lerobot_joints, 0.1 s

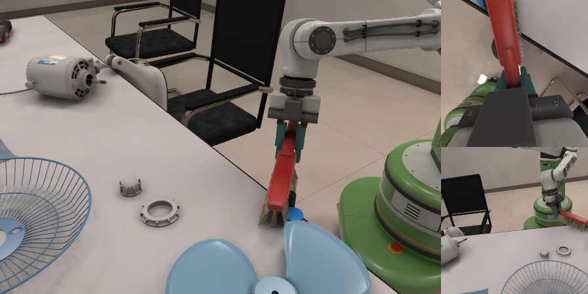R joints -130 70 101 110 -51 -81 -69, 463 431 34, 3 31 -95, 100 -9 0, 26. Torso joints 369. Camera 488 1099 469, 14 -83 -54, -99 -17 0
{"j1.pos": -129.8, "j2.pos": 69.7, "j3.pos": 100.5, "j4.pos": 109.7, "j5.pos": -50.7, "j6.pos": -80.8, "j7.pos": -68.8, "grip.pos": 28, "t1.pos": 368.9}

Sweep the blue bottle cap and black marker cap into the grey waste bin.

{"j1.pos": -131.1, "j2.pos": 69.4, "j3.pos": 100.3, "j4.pos": 110.1, "j5.pos": -49.8, "j6.pos": -81.5, "j7.pos": -70.8, "grip.pos": 0, "t1.pos": 369.0}
